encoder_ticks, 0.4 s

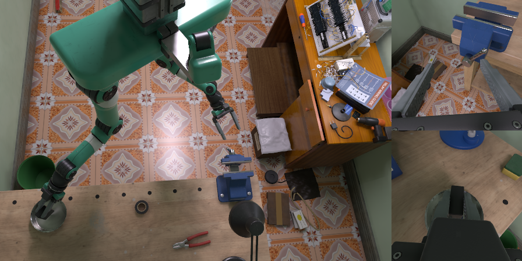R joints 77 -4 91 1 -36 -1, 97 -624 1018, 18 -76 -62, -97 -23 0, 21. L joints 27 -30 108 44 -34 -55, 287 243 1017, 82 -1 -57, -1 -100 0, 80. Torso joints 523. Base. Camera 497 -325 2393, -21 29 -93, 61 79 11
2928,2003,3086,2057,1639,2041,21,2360,1706,3271,2546,1663,1419,80,523,0,0,2048

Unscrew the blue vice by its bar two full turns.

2929,2027,2952,2061,1749,2035,0,2360,1706,3271,2546,1664,1419,80,523,0,0,2048
